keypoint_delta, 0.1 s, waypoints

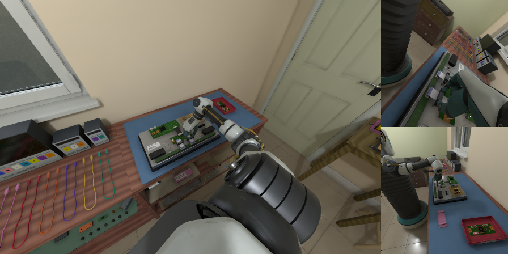R 2 620 515, 0 100 1, -86 0 -51, 14, tips 15 27 124, 15 67 125, 7 43 74, -10 40 66, -21 39 60. Base. Head -46 46. Camera 713, 0 72 69, 100 0 0

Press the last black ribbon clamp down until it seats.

R500484501505499499497499495t500497501i499503500m500500500r500500500l500500500 B500500500 E504500
